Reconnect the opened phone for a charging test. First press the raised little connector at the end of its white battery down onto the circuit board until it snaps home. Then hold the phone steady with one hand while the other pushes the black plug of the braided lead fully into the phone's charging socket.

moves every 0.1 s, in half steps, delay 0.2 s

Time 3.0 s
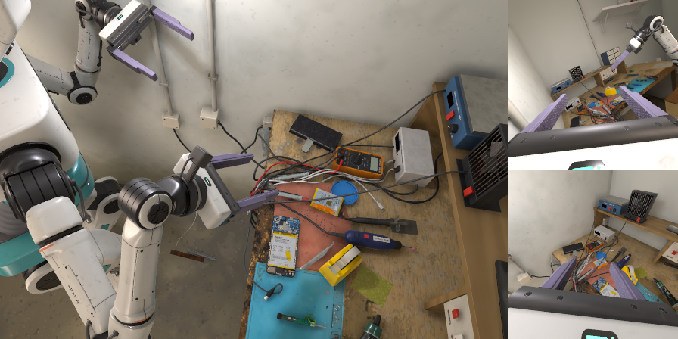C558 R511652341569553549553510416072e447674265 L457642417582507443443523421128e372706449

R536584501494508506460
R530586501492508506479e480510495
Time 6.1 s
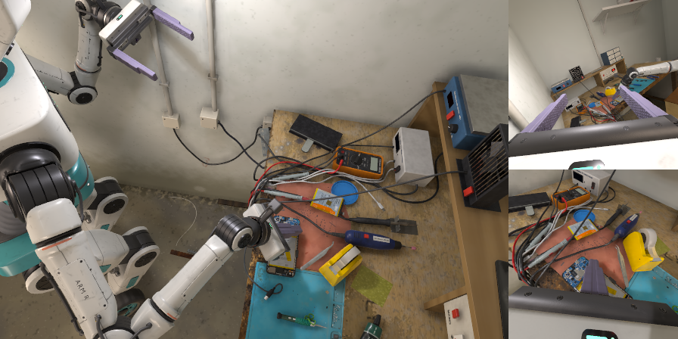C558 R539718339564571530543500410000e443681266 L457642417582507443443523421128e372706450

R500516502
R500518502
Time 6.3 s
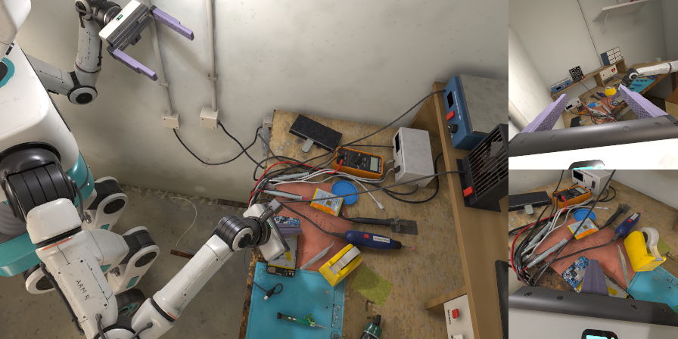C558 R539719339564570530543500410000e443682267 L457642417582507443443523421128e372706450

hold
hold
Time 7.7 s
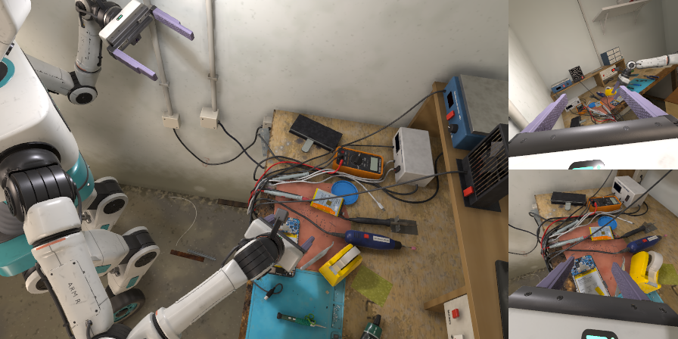C558 R535710337542572555580500439102e443673262 L457642417582507443443523421128e372706450

R488506492500466500500
R488506492500468500500
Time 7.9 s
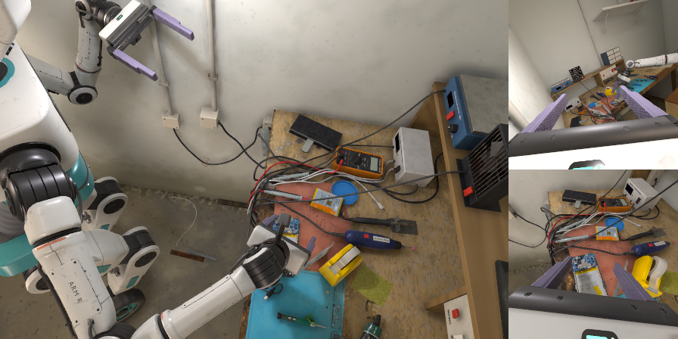C558 R534711337534573560587500450102e445672262 L457642417582507443443523421128e372706450

R490508492498470500500
R492510492498474500500
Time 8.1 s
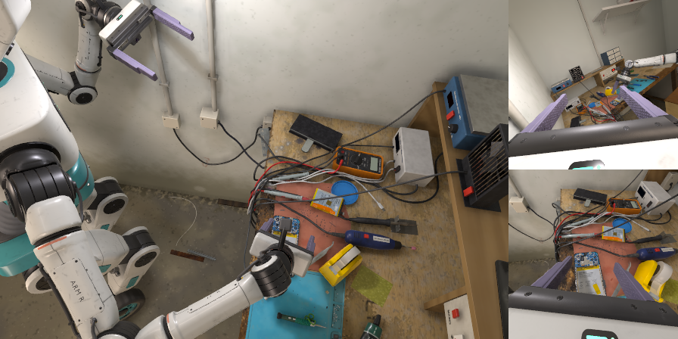C558 R532711336526573564592500462102e446671263 L457642417582507443443523421128e372706450

R494512494500480500500
R496516496500486500500e510490504
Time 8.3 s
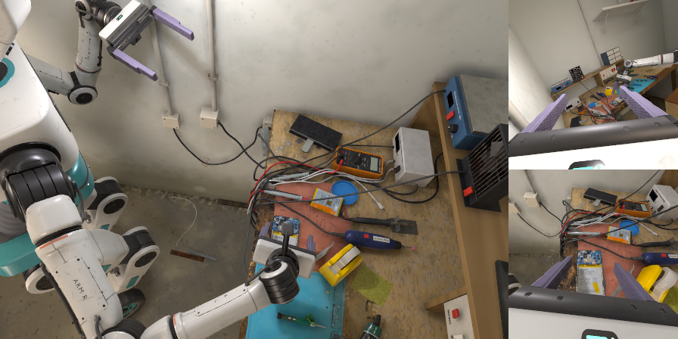C558 R531712335518573566596500473102e449670264 L457642417582507443443523421128e372706450

R498512498
hold
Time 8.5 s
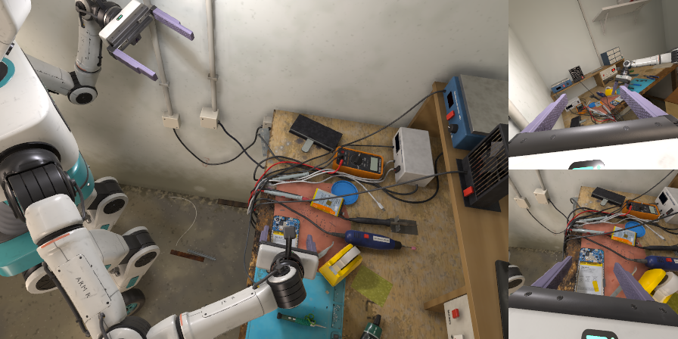C558 R530713334513573567598500481102e451669265 L457642417582507443443523421128e372706450

hold
hold
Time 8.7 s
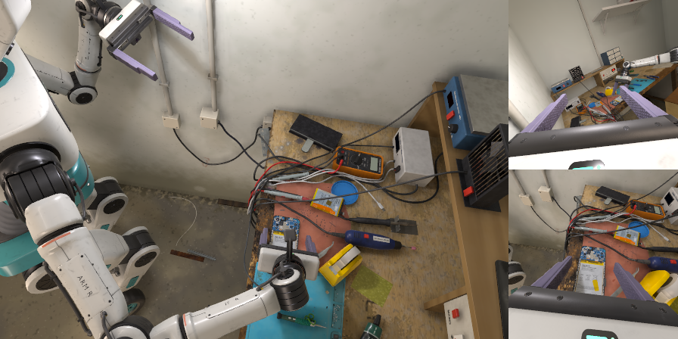C558 R530715334511573568599500484102e451668265 L457642417582507443443523421128e372706449

R500508500
R498516500
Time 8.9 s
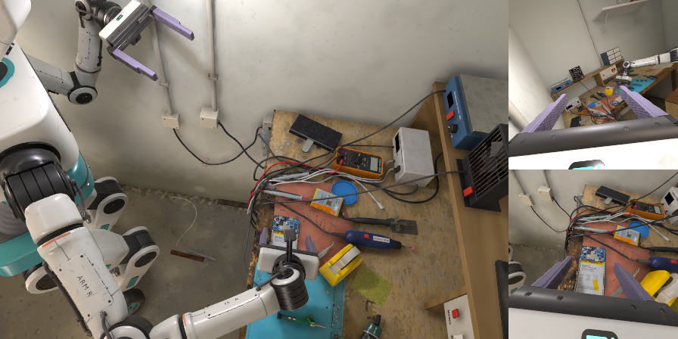C558 R530715334511573568599500484102e451668265 L457642417582507443443523421128e372706449

R498522500
R500524500
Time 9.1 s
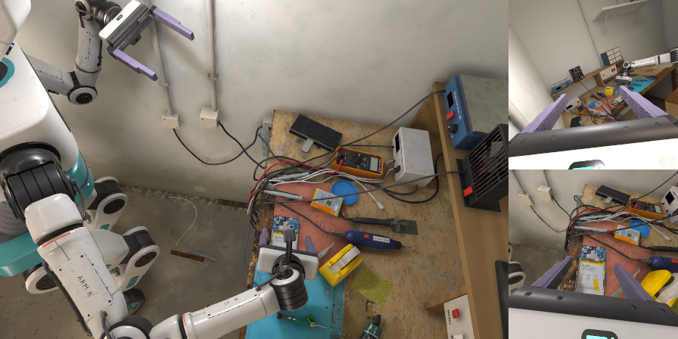C558 R530716334511573568599500484102e451668265 L457642417582507443443523421128e372706449

R500522500
R500516500
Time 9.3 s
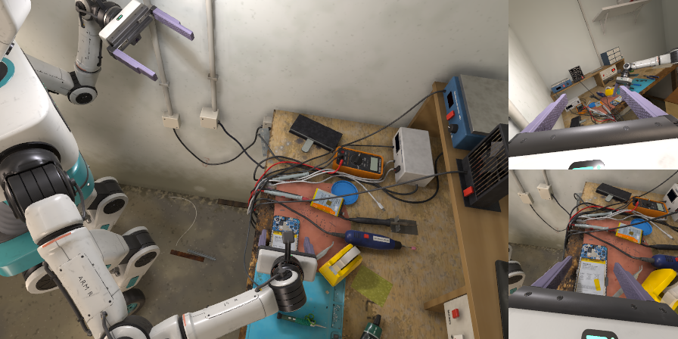C558 R530719334511573568599500484102e451669265 L457642417582507443443523421128e372706449

R500508500
hold
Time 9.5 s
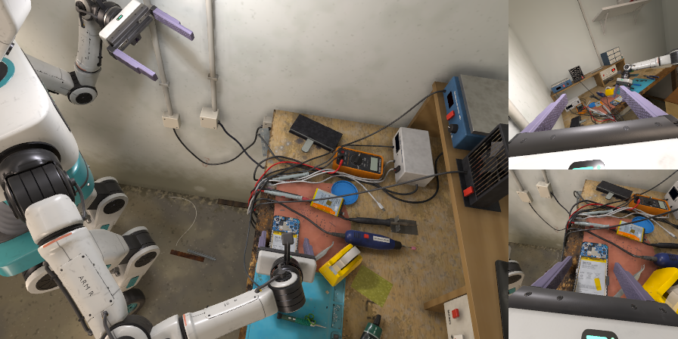C558 R530721334511573568599500484102e451670266 L457642417582507443443523421128e372706449

R500502500498498500460
R500502500500498500460
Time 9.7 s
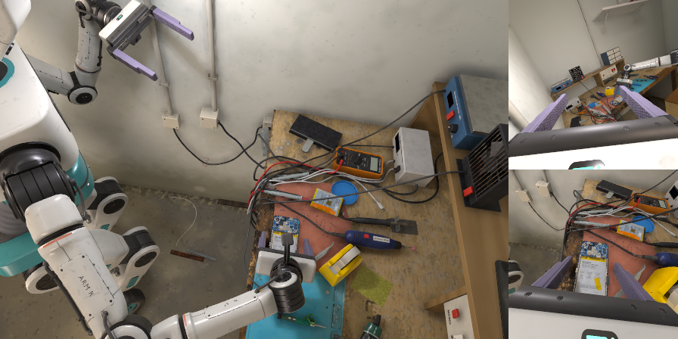C558 R530721334511573568599500484102e451671266 L457642417582507443443523421128e372706449

R500502500500500500460
R498502500500500502460
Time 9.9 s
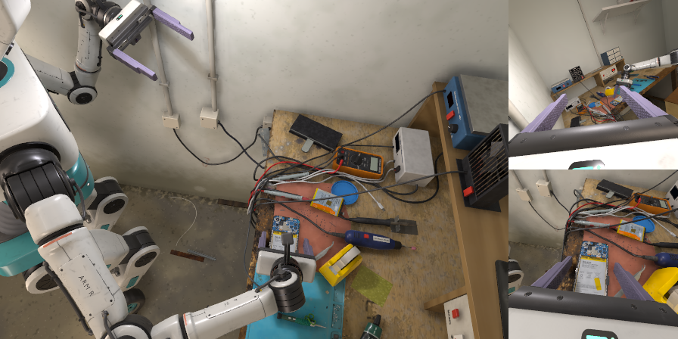C558 R530721334511573567599500484101e451671266 L457642417582507443443523421128e372706449

R498502500500500502460
R498502502500500502490
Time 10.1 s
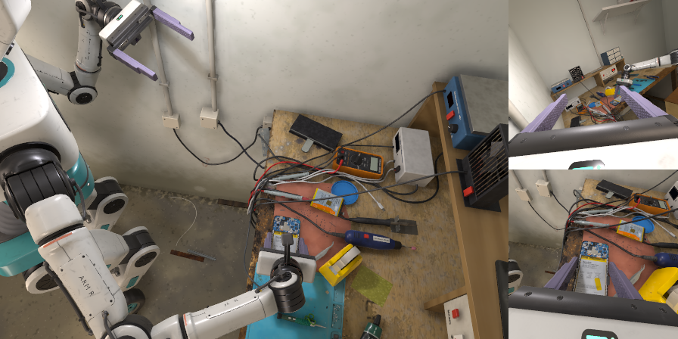C558 R530721334512573567599499484076e451671266 L457642417582507443443523421128e372706449

R498502502500500500490
R498502500500500500490
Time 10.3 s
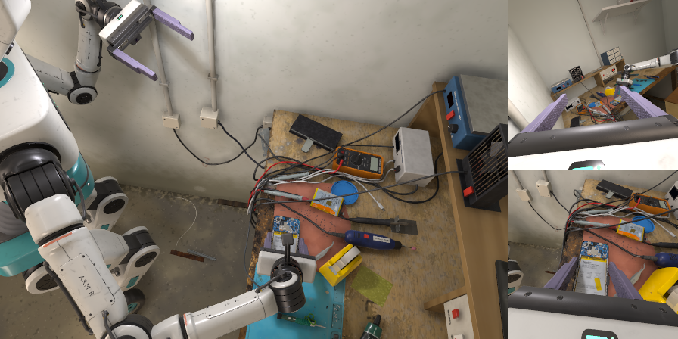C558 R530721334511573567599499484076e451671266 L457642417582507443443523421128e372706449

hold
hold
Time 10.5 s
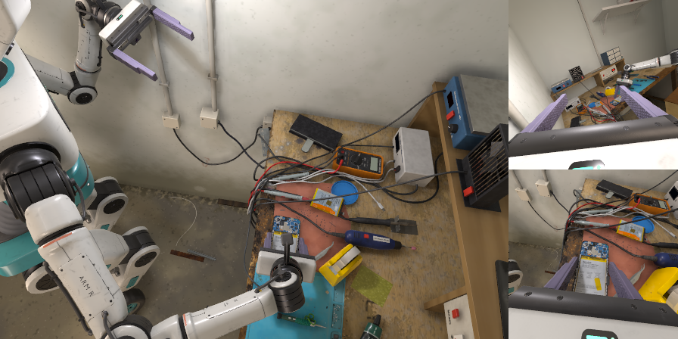C558 R530721334512573567599499484076e451671266 L457642417582507443443523421128e372706449

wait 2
R498488500500498502500 L502508488500500502476
R496472502500494502500 L505518474500502506500
